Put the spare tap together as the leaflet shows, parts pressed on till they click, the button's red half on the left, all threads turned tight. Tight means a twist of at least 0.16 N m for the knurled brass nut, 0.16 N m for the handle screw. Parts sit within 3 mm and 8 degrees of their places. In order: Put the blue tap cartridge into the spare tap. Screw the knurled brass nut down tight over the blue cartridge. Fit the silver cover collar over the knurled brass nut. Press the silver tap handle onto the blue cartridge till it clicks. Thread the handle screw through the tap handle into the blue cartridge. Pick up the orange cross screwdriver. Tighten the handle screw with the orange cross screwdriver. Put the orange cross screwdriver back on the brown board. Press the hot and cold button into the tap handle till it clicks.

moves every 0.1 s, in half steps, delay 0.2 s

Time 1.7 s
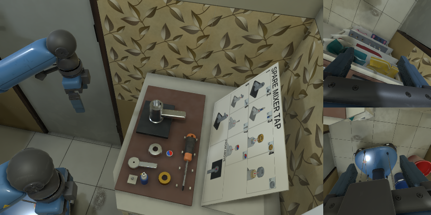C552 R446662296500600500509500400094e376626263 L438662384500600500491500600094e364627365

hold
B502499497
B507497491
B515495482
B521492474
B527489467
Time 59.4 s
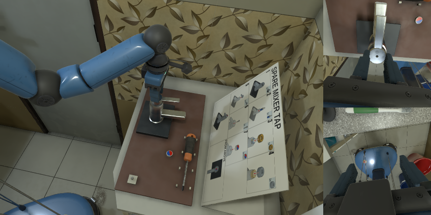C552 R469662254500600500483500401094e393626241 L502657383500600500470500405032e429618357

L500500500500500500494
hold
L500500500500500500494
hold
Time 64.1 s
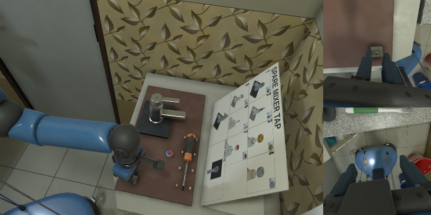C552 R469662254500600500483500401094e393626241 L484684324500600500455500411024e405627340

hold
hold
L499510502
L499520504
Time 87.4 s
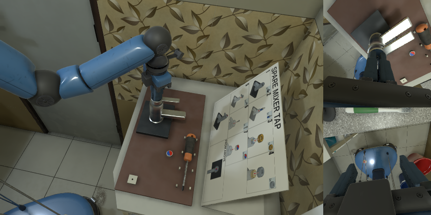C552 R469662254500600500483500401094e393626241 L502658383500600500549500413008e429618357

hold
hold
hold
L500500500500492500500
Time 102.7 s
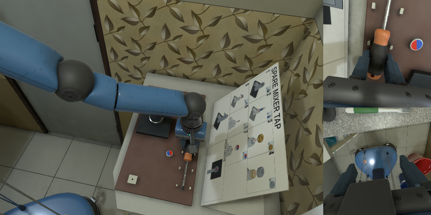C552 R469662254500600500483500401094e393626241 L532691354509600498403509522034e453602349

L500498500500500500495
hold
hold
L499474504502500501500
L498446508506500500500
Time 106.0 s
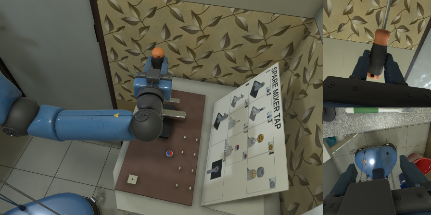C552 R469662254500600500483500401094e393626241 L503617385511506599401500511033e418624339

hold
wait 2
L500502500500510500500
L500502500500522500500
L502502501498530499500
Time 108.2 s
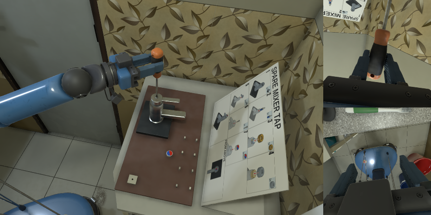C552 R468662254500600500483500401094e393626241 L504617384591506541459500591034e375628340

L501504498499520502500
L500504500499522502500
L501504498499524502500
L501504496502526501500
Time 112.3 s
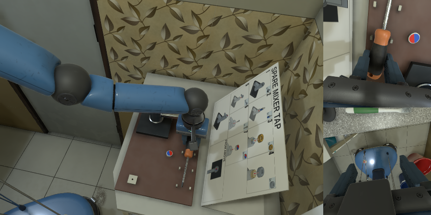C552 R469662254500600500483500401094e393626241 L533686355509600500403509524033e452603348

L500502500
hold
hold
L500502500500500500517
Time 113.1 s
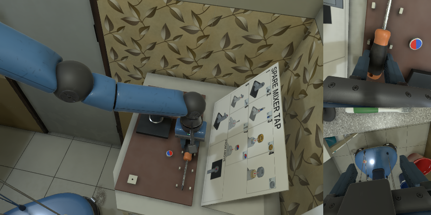C552 R468662254500600500483500401094e393626241 L532690354509600498403509522040e453602349

hold
L500494500
L500476500
L490460497499500502495
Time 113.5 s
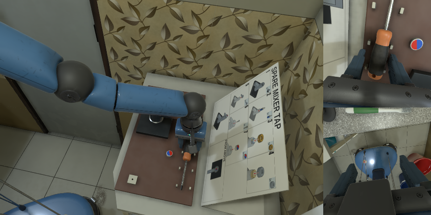C552 R469662254500600500483500401094e393626241 L532690354509600498403509522050e453602349

L466456487501500504500
L440464477501500509500
L425490472503502511500
L426514474503502511495
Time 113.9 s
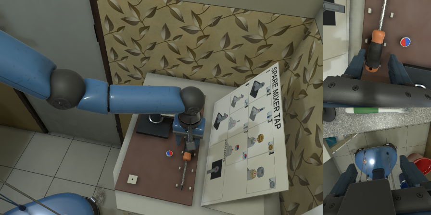C552 R469662254500600500483500401094e393626241 L529683353507600498403508522050e447608348

L447526481
L474526490501500504496
L489516496
hold
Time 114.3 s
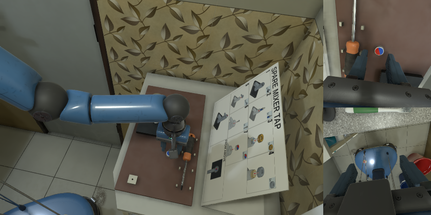C552 R468662254500600500483500401094e393626241 L515685348501600500403501523036e435616345

L500500500
hold
L500502500
L500514500
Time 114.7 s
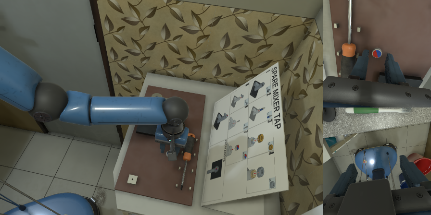C552 R469662254500600500483500401094e393626241 L514686347500600500403500523036e435616345

L500526500
L500526500
L500518500500500500493
L500508500
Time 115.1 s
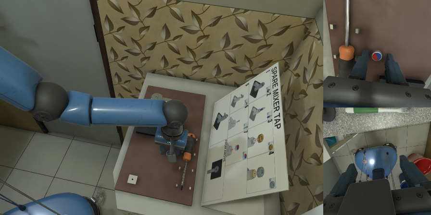C552 R469662254500600500483500401094e393626241 L514689347500600500403500523036e436616345

hold
hold
hold
L500500500500500500493
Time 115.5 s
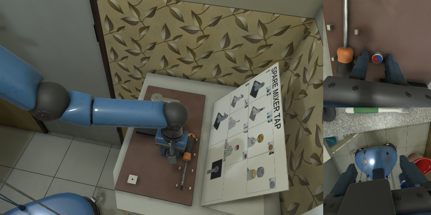C552 R469662254500600500483500401094e393626241 L514692347500600500403500523031e436615345

hold
L500500500500500500493
hold
hold
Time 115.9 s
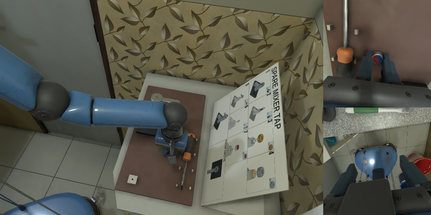C552 R469662254500600500483500401094e393626241 L514692347500600500403500523021e436615345

hold
L498500499500500500493
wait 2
L499478502500504500500
L498456506500512500500
L495440517500528500500
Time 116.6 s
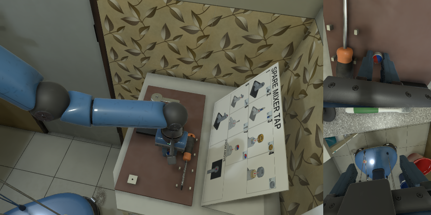C552 R469662254500600500483500401094e393626241 L514692347500600500403500523021e436615345

L493430529500546500500
L491426541500564500500
L487426548500580500500
L485428554499590502500
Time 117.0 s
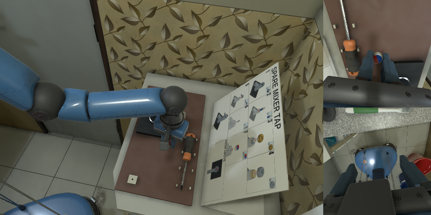C552 R469662254500600500483500401094e393626241 L513678352501600500413500549021e433617346

L486434558501596503500
L486442558502596501500
L486448558500596500500
L484454556500594500500
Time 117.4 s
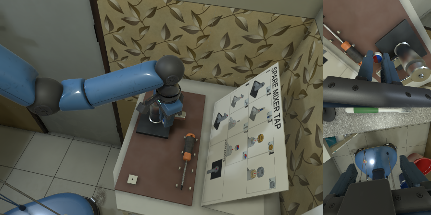C552 R469662254500600500483500401094e393626241 L510662364500600500464500593021e432618350

L485464554502590501500
L487478546502580501500
L490490537500564500500
L494504525500544500500
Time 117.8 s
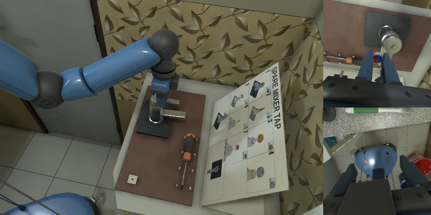C552 R469662254500600500483500401094e393626241 L506653376501600500532500595021e432617355

L497512516502528501500
L498510508
L499504502500504500500
hold
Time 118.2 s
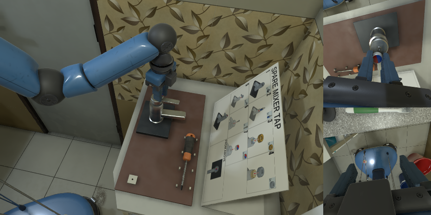C552 R469662254500600500483500401094e393626241 L505654381500600500558500581021e432617357

hold
L492502506500506500500
L486506510500514500500
L486506510500514500500
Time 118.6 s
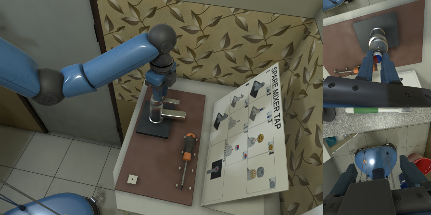C552 R469662254500600500483500401094e393626241 L505655382500600500560500580021e432617357

L491506508500510500500
L495510503
L498512499
hold
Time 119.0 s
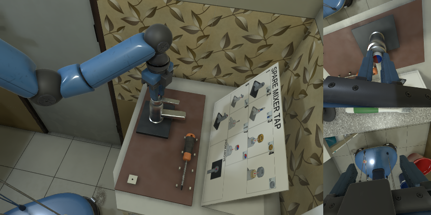C552 R469662254500600500483500401094e393626241 L503656384500600500567500575021e430618358

hold
L500510500
L500516500
L500522500
L500526500
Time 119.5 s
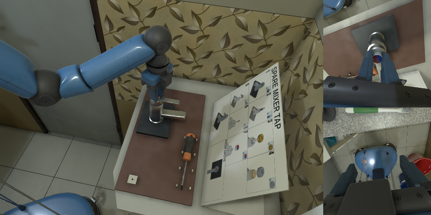C552 R468662254500600500483500401094e393626241 L503657383500600500567500575021e429618358

hold
hold
hold
hold
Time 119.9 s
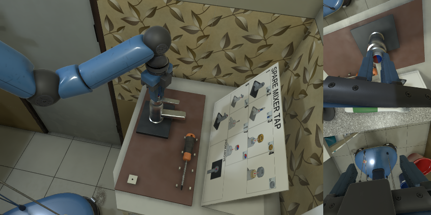C552 R468662254500600500483500401094e393626241 L503658383501600501567499575021e429618358

L498510499
L498498499
L500496500
hold
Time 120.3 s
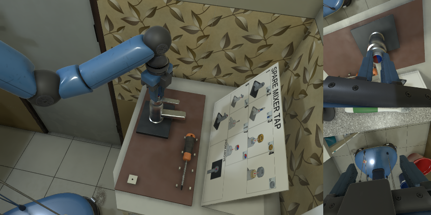C552 R468662254500600500483500401094e393626241 L503658383501600500567499575021e429618358

hold
L498496499500500500532
hold
hold
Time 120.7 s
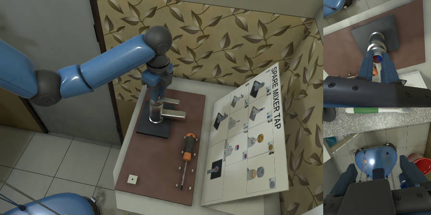C552 R469662254500600500483500401094e393626241 L503658383500600500566500575021e429618358

hold
hold
L500498500
L500502500
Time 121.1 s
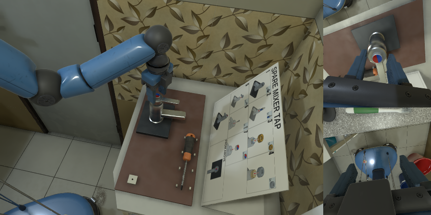C552 R469662254500600500483500401094e393626241 L503657383500600500566500575044e429618358

L500514500
L498526499
L496520499
hold
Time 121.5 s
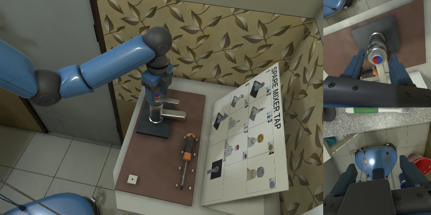C552 R469662254500600500483500401094e393626241 L502659383500600500566500575053e429618358

hold
L500498500501500498495
hold
hold
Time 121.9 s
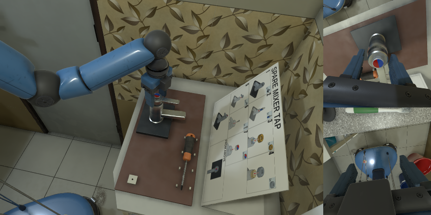C552 R469662254500600500483500401094e393626241 L502661383500600500567500575053e428618357

hold
L500500500500500500495
hold
L498500499499500502495
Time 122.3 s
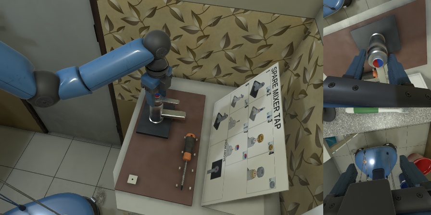C552 R469662254500600500483500401094e393626241 L502661383501600500566500575043e428619357

hold
hold
L498500499500496500495
L498500499500490500500
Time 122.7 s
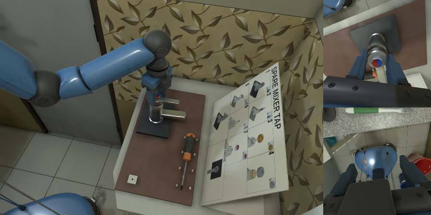C552 R469662255500600500483500401094e393626241 L502661384500600500566500575041e428618357

L498500499500488500500
L498500499500488500500
hold
L500500500499496502500
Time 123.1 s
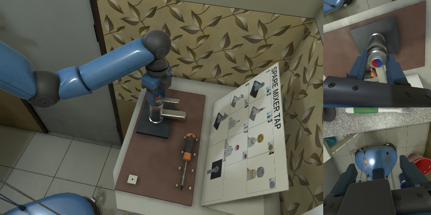C552 R469662254500600500483500401094e393626241 L502661384501600500562499579040e428619357

hold
hold
L498500499500498500516
hold
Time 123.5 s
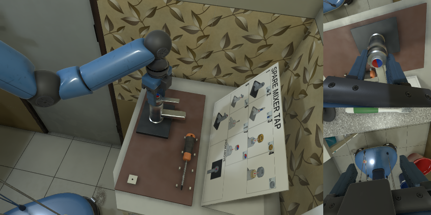C552 R469662254500600500483500401094e393626241 L502661384500600500560500580040e429618357

hold
hold
L500494500
L500476500501500498500
L496456499501500496500
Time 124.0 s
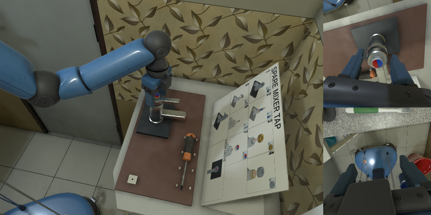C552 R469662254500600500483500401094e393626241 L502661383500600500560500580056e428619357

L470448488504500489500
L438448478506500481500
L413460470507500477500
L400476464506500481500
